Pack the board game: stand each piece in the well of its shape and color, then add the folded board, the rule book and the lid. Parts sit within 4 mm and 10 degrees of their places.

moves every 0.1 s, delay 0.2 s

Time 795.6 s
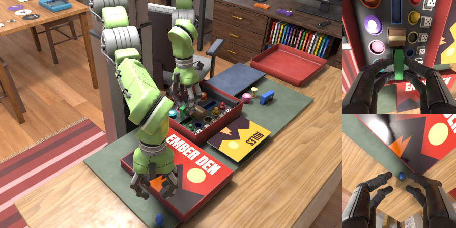C539 R492655365500600499600500499028t518478647i518522647m482523646r482477646e464594435 L516663461508598483568482428016t518516646i518484646m482484646r482516646e511618544

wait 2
L499502499
hold
L499502499
L500504499
L500507499500501499500
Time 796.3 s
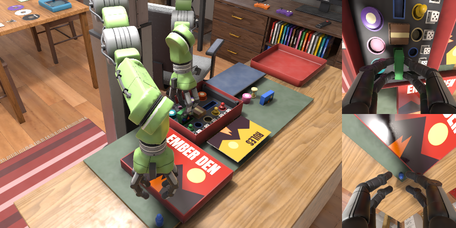C539 R492655365500600499600500499028t518478647i518522647m482523646r482477646e463594435 L515666461508598483568482429016t518516646i518484646m482484646r482516646e511620544

L500508498
L499507498
L496504499
L494503499500500501500
L497504498503500506500
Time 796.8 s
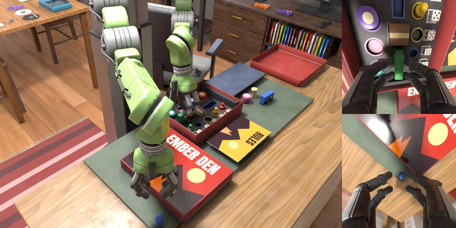C539 R492655365500600499600500499028t518478647i518522647m482523646r482477646e464594435 L515668461508598482567482428016t518516646i518484646m482484646r482516646e511620544

L503505496506500511500
L505508496506500511500
L504511497505500509500
L502508498503500505500i500509497r500490497
L501504499501500502500
